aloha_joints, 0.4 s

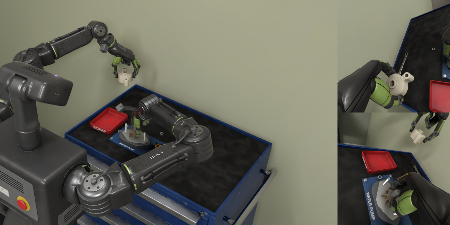R joints 102 29 -106 97 86 -44 31, 513 -6 1009, -8 6 -99, 73 68 -2, 17, tips 12 33 123, 26 66 127, 6 64 123, -10 42 57, -22 42 51. L joints 101 26 -88 47 110 -68 -27, 668 168 1125, 0 -1 -100, -69 73 0, 54, tips 16 -13 124, 23 -81 125, 6 -82 125, -10 -43 56, -22 -42 51. Torso joints 444. Base. Camera -595 -804 2111, 69 41 -59, 55 -84 6
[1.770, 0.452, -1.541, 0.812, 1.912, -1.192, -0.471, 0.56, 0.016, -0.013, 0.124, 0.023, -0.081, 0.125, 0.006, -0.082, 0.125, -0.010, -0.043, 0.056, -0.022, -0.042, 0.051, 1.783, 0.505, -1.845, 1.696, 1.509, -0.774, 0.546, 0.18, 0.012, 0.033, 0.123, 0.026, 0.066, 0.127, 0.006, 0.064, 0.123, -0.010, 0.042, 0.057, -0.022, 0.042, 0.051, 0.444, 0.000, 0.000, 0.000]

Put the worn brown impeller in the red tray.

[1.773, 0.457, -1.541, 0.820, 1.912, -1.191, -0.467, 0.41, 0.016, -0.035, 0.121, 0.022, -0.070, 0.124, 0.006, -0.071, 0.123, -0.011, -0.042, 0.056, -0.021, -0.041, 0.052, 1.791, 0.530, -1.757, 1.646, 1.682, -0.830, 0.434, 0.02, 0.022, 0.072, 0.102, 0.020, 0.034, 0.113, 0.006, 0.057, 0.120, -0.010, 0.043, 0.056, -0.021, 0.041, 0.051, 0.444, 0.000, 0.000, 0.000]
